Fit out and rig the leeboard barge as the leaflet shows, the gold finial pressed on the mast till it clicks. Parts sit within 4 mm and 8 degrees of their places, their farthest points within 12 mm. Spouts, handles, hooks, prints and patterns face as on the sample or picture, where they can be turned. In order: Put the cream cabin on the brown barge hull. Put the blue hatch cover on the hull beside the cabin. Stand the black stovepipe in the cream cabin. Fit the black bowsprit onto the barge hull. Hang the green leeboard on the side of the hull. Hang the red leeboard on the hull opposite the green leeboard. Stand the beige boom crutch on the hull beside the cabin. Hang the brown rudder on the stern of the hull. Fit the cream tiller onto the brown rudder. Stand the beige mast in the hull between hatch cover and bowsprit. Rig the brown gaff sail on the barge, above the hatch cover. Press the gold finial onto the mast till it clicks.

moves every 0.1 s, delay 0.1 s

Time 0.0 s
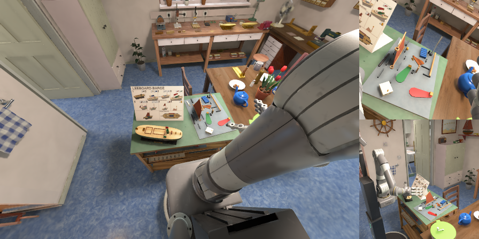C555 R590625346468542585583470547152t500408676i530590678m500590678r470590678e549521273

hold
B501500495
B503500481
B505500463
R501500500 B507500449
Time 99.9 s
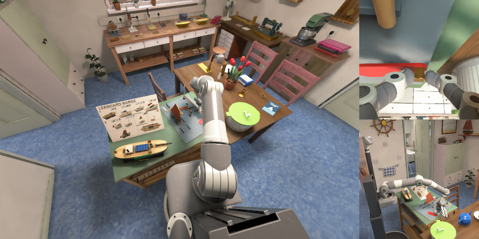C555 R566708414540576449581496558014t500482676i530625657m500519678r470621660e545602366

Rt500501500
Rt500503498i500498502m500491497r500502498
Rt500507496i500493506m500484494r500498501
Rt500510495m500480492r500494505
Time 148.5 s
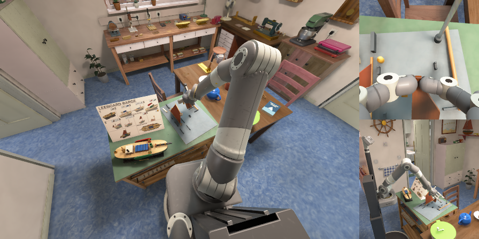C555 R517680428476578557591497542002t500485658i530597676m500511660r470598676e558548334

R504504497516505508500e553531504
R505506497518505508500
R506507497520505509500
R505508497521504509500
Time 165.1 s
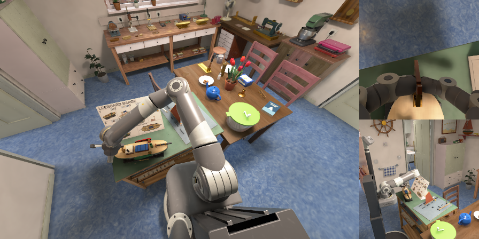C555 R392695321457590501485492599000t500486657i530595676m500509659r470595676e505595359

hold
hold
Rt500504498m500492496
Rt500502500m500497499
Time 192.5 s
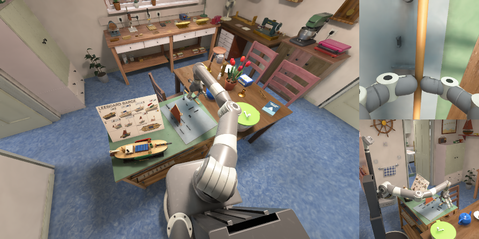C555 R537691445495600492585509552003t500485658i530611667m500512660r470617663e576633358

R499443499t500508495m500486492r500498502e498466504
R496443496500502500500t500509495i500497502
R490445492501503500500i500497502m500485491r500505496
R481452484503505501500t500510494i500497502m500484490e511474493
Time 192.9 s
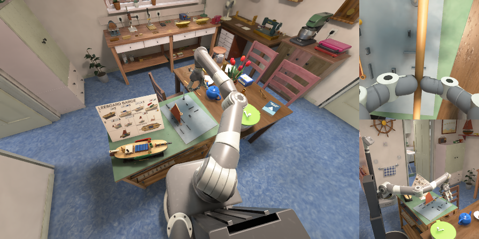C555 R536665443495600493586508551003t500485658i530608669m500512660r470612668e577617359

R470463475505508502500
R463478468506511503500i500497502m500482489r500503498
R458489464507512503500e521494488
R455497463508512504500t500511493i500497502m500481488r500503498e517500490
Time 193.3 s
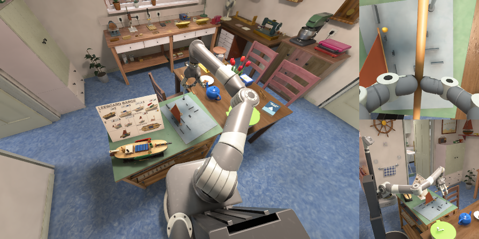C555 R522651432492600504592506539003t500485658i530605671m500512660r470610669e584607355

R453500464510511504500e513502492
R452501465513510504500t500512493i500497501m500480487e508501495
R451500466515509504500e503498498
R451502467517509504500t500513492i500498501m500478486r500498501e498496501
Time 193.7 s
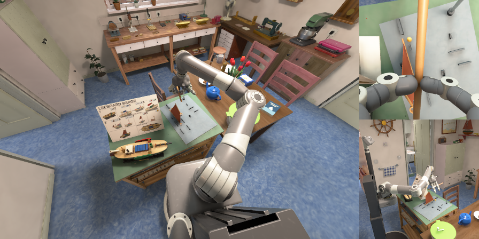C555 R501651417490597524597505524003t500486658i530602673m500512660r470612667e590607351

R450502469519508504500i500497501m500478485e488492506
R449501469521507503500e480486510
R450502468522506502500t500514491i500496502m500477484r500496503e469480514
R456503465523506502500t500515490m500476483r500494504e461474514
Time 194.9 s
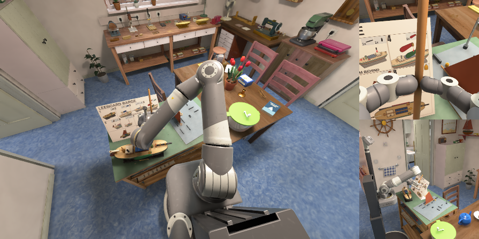C555 R459655372495543590600502505003t500486658i530595676m500512661r470600674e536575357

R497504473509502500500e440477475
R499504476508502500500r500499500e444481472
R500504476507502499500r500497501e446485470
R499504476507502499500e447489467
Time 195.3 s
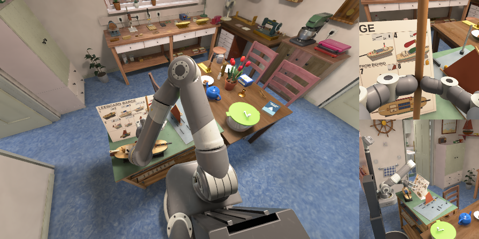C555 R458656361496530595600501504003t500486658i530595676m500512661r470597675e510565347

R499504476507502500500e448493464
R499504476508502500500e449496461
R500504476508502500500e452500459
R499504476507501499500e457503458
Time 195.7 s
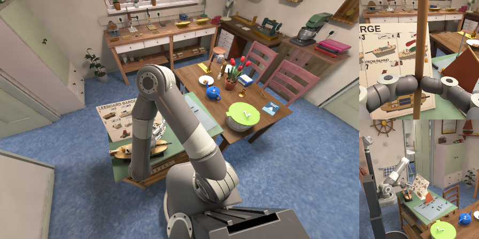C555 R458657350497518598600501502003t500486658i530595676m500512661r470595676e487561331

R499505476507501499500e459506458
R500506475508502500500e459511455
R499507474508502500500e462514452
R499509474508501500500e465518452
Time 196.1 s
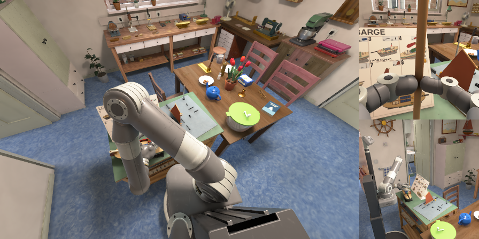C555 R457659339499505600600500501003t500486658i530595676m500512661r470595676e468564312

R500513481506501500500e472519461
R500517491503501499500e480518474
R500512498e490511487
Re498503497
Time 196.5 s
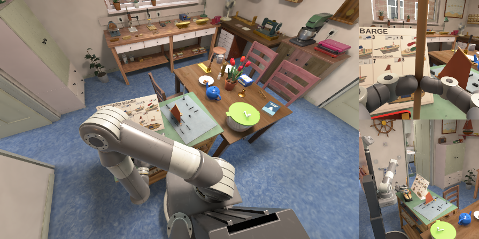C555 R457665333500497600600499500003t500486658i530595676m500512661r470595676e455572294

hold
hold
R500502499498500501500
R500504498e500499499
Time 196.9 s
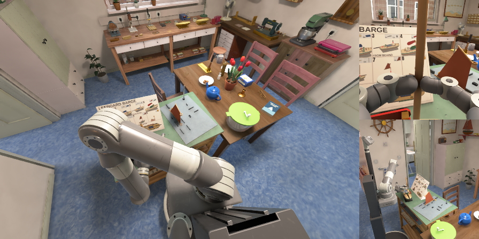C555 R457665332500498600600500500003t500486658i530595676m500512661r470595676e455573294

R501502499499500500500e500499497
hold
hold
hold
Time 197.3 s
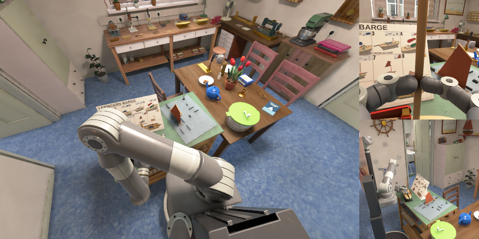C555 R457666332500500600600500500003t500486658i530595676m500512661r470595676e455572293

R500501500
Re499499496
R501501500
R500501499e498499492
R500502500e498499491
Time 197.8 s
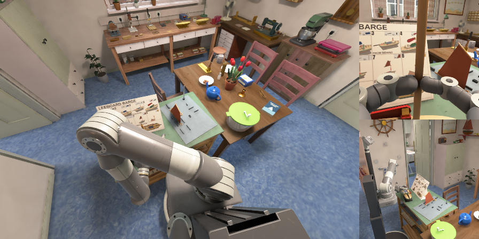C555 R457666332500500600600500500003t500486658i530595676m500512661r470595676e454572292

R500502500e499499492
R500503500e498500493
R500504500e498501493
R500505500e497502493
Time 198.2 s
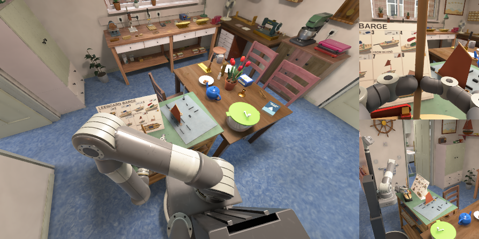C555 R457667332500499600600500500003t500486658i530595676m500512661r470595676e453572288

R500506500e497504493
R500500500e501499502
R500498500
hold
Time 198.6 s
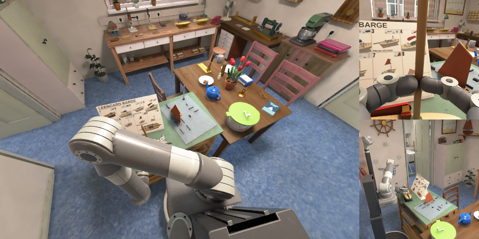C555 R457668332500500600600500500003t500486658i530595676m500512661r470595676e453572287

hold
hold
hold
R501500500
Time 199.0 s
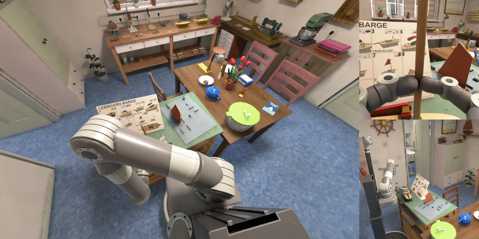C555 R457668332500500600600500500003t500486658i530595676m500512661r470595676e453572287

R501501500e499499496
R501502500e498500493
R501504500e497502492
R500506500e497504493
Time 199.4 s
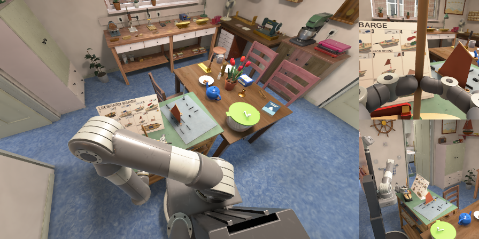C555 R457668332500500600600500500003t500486658i530595676m500512661r470595676e453572285

R500500500e500500502
hold
hold
hold
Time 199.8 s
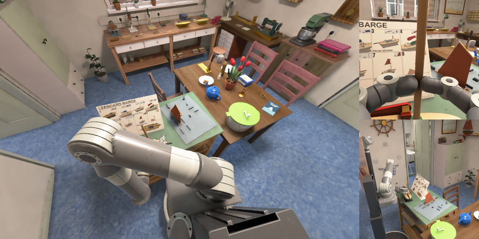C555 R457668332500500600600500500003t500486658i530595676m500512661r470595676e453572285

hold
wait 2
R501501500
R501502500t500514491m500475482
R500504500
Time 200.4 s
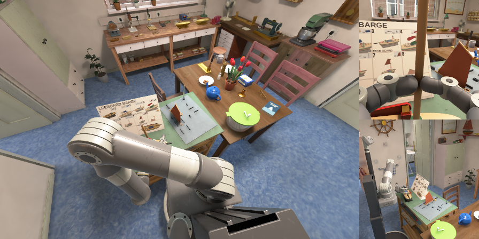C555 R457668332500500600600500500003t500486658i530595676m500512661r470595676e453572285

R500506500
R500500500
hold
hold
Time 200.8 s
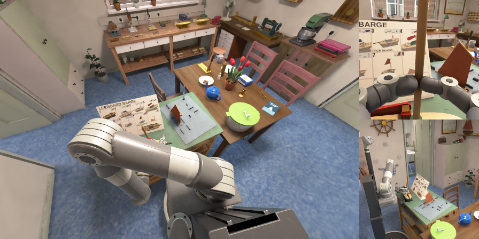C555 R457669332500500600600500500003t500486658i530595676m500512661r470595676e453572285

hold
hold
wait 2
R501501500
R500502500501500500500
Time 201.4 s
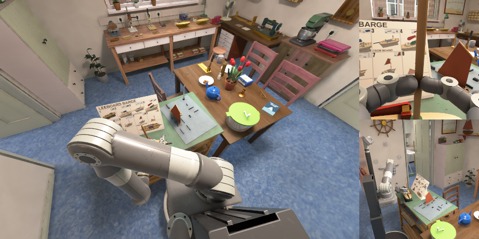C555 R457669332500500600600500500003t500486658i530595676m500512661r470595676e453572285

R500504500
R500505501
R500507501
R500509500t500515490m500476483
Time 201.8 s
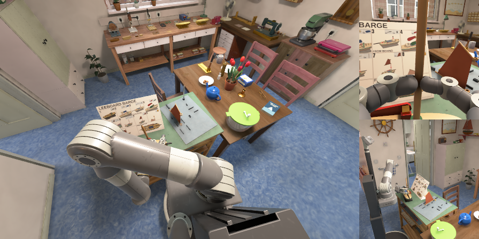C555 R457669332500499600600500500003t500486658i530595676m500512661r470595676e452573284

R500510500
R500510500
R500510500
R500510500
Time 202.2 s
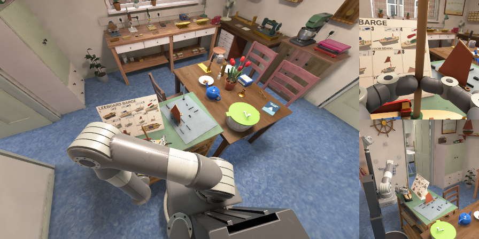C555 R457671332500499600600500500003t500486658i530595676m500512661r470595676e451575284

R500510500
R500509501e496511501
R500509501e496511502
R500510500500500500500e495511500
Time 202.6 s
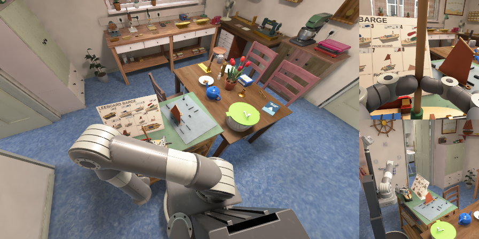C555 R457673332500499600600500500003t500486658i530595676m500512661r470595676e450578284

R500510500
R500510500
R500510500
R500510500
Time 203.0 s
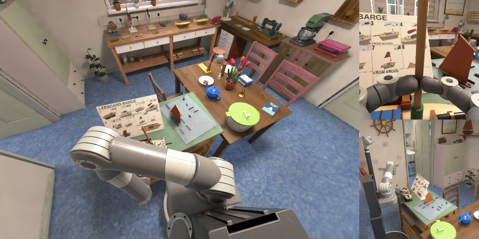C555 R457676332500498600600500500003t500486658i530595676m500512661r470595676e448581284

R500510500
R500509501
hold
hold
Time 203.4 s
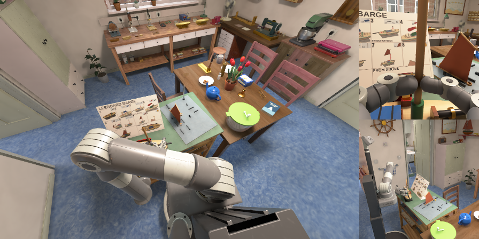C555 R457678332500498600600500500003t500486658i530595676m500512661r470595676e447583283

R500500501
hold
hold
hold
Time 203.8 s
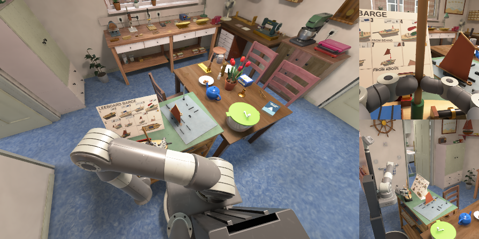C555 R457678332500499600600500500003t500486658i530595676m500512661r470595676e448582283

Rt500514491m500477484
R500502500t500507496m500488493
R500504500t500499500m500499500
R501505500t500498500m500502500
Rt500497500m500503500
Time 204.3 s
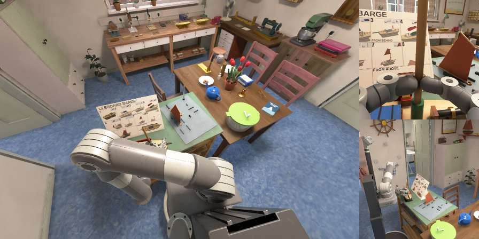C555 R457679332500499600600500500003t500485658i530595676m500512661r470595676e447583283

Rt500496500m500505500
Rt500493500i500510495m500507500r500510495
R500500500t500495500i500517491r500517491
Rt500497500i500517491r500517490
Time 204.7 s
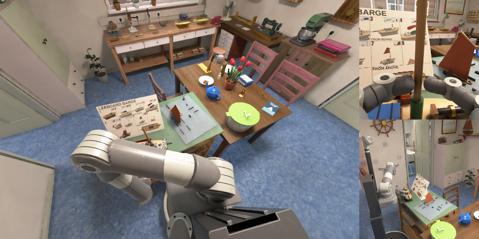C555 R457679332500499600600500500014t500480658i530599674m500517661r470599674e447584283

Ri500516489m500501499r500516489
Ri500514489r500514489
Ri500512491r500511491
Rr500507494
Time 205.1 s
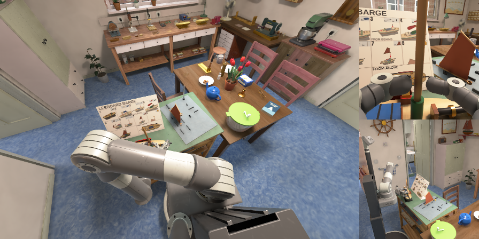C555 R457679332500499600600500500018t500478658i530618662m500519660r470619661e447584283

Ri500504497r500504497
hold
hold
R500494499
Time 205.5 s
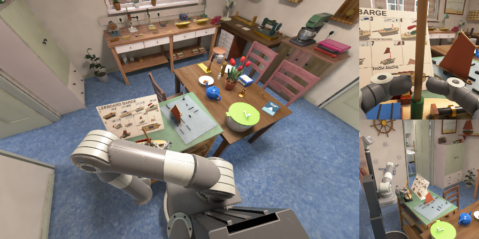C555 R457679332500499600600500500018t500478658i530624657m500519660r470625657e447584283

R500485497
R501475494e510475498
R501466492e516466498
R500460491e521460496
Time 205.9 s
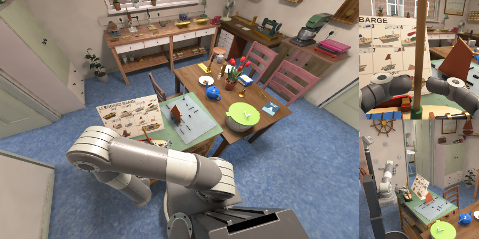C555 R457671330500499600600500500018t500478658i530625657m500519660r470625657e450578282

R500459491e523461495
R500460492e524463494
R500460492e527464494
R501464493e526469494
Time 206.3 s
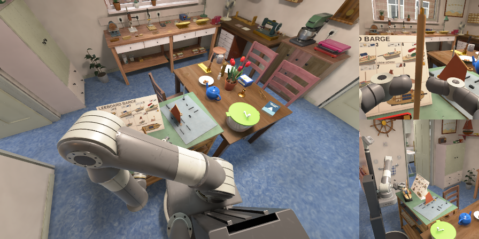C555 R457653326499499600600500501018t500478658i530625657m500519660r470625657e460560280

R500472494e521477495
R500484496
R499494499
hold
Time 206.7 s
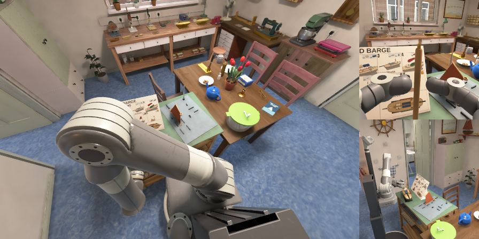C555 R457643324500499600600500500018t500478658i530625657m500519660r470625657e470548279

hold
R501499500
R500491504
R500483508
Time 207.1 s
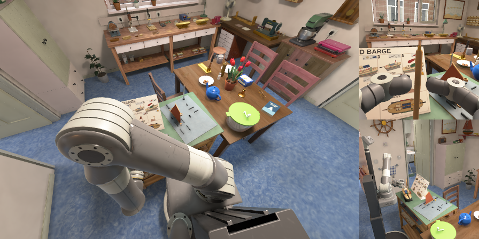C555 R457642324500499600600500500018t500478658i530625657m500519660r470625657e470548278

R501477511
R501476513e525481511
R500484515e518488513
R500493516e509496511
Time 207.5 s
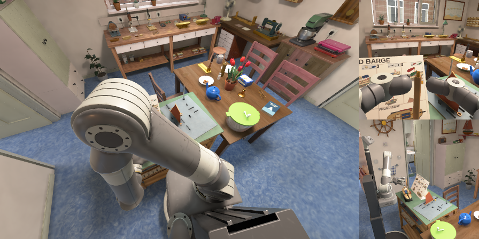C555 R457633329500499600600500500018t500478658i530625657m500519660r470625657e479541282

R500498509
R500500502
hold
R500500500t500504500m500496500
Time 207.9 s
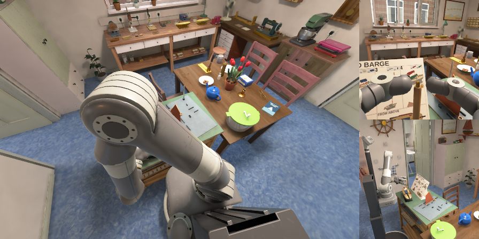C555 R457632333500499600600500500018t500478658i530625657m500519660r470625657e482539285

Rt500505500m500495500
Rt500505500
Rt500504500m500495500
Rt500503500m500495500
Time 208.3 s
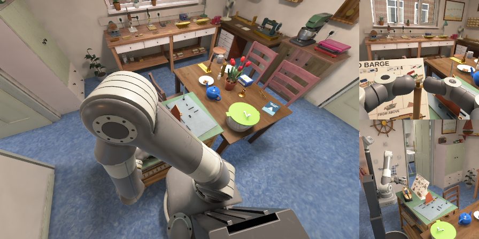C555 R457632333500499600600500500009t500483658i530625657m500515660r470625657e482539285

Rt500503500m500495500
Rt500504500m500495500
Rt500504500m500495500
Rt500504499
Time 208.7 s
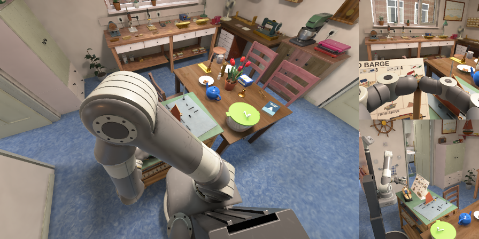C555 R457632333500499600600500500000t500486658i530625657m500509660r470625657e482539285

Rt500502500m500499500
Rt500502498i500498502m500495497r500498502
Rt500503497i500496504r500494505
Rt500504497i500495505m500492496r500493506
Rt500505497i500495504
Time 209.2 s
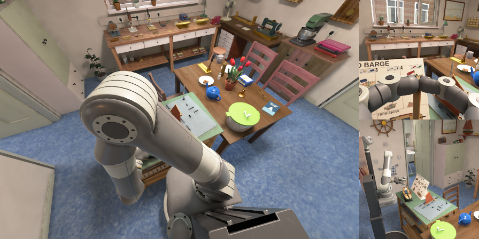C555 R457632333500499600600500500000t500487658i530622659m500508660r470622660e482539285

Ri500496503m500491495r500494505
Rt500506497i500497502r500495504
R500501500m500490494
R500502500t500507496i500502499m500489494
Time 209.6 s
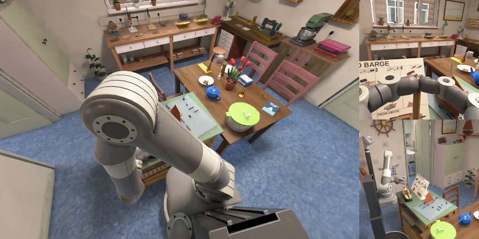C555 R457632333500499600600500500000t500487658i530613667m500508660r470615665e482539285

Rm500488493r500498501
R500504500
R500505500t500508495i500501499m500487492r500498501
R501507500m500486491r500496502
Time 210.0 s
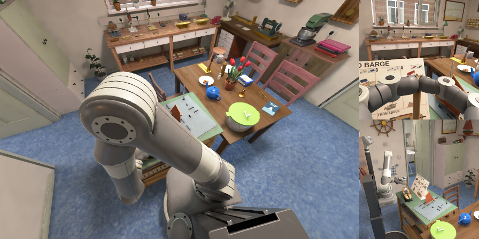C555 R457632333500498600600500500000t500488658i530615665m500508660r470612667e481540285

R501508500t500509495i500498501r500495503
R501509500t500509494i500497502m500485490r500495503
R501510501t500510494i500495503m500484490r500496502
R501511501i500494504m500484489r500497502
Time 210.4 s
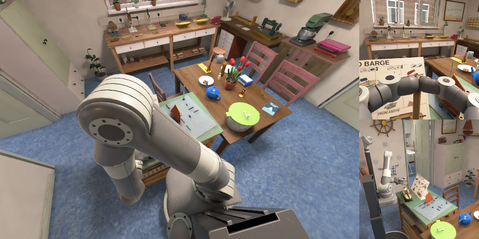C555 R457633333500498600600500500000t500488658i530613666m500508660r470607670e480541285

R501510500
R501510500t500511493i500494503m500482488r500498502
R500510500
R500510500t500512492i500496502m500481487r500496502
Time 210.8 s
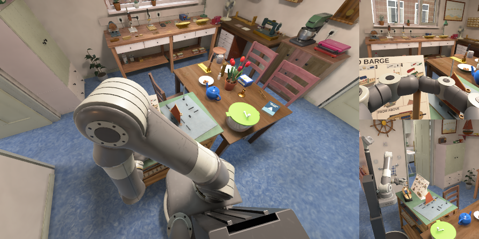C555 R457636333500498600600500500000t500488658i530606671m500508660r470605671e478542285

R501510500i500496502m500480487r500498501
R501510500
Rt500513491i500496502m500479485r500497501
hold
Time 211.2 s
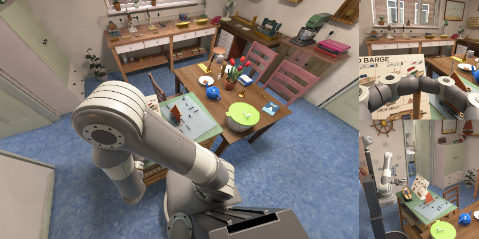C555 R457637333499498600600500501000t500487658i530602673m500507661r470602673e475544285

Rt500514490i500496502m500478484r500496502
R501508501
Rt500515490i500496502m500477483r500497502
R501510501
R501511501
hold
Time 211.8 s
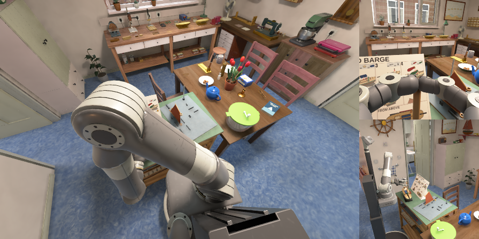C555 R457637333499498600600501501000t500488658i530597675m500508661r470597676e475544285

hold
R501509501
R501506501
R501504501i500498501r500499500
R500502501t500512493i500499501m500482488e499501503
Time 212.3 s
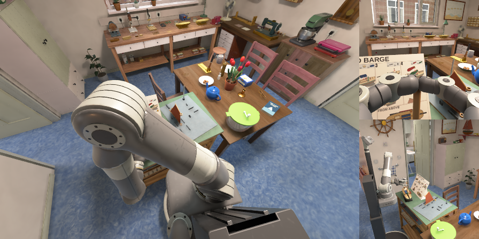C555 R457637333500498600600501500000t500488658i530596675m500508661r470596676e476543285

R500501500t500504498i500499500m500493497e498502503
Rt500499500i500501499m500501500r500501500
Rt500498500m500502500
Rt500496500m500504500
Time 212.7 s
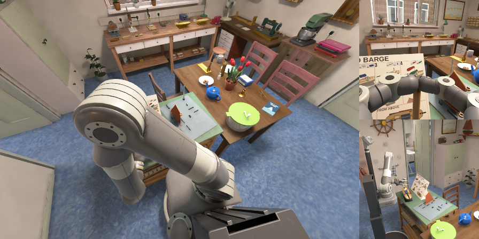C555 R457637333500499600600500500000t500487659i530595676m500508661r470596676e477543285

Rt500495500m500505500
Rt500487501i500514493m500512499r500514492
Rt500486501i500520489r500517490
Rt500487501i500517490m500508500r500516490
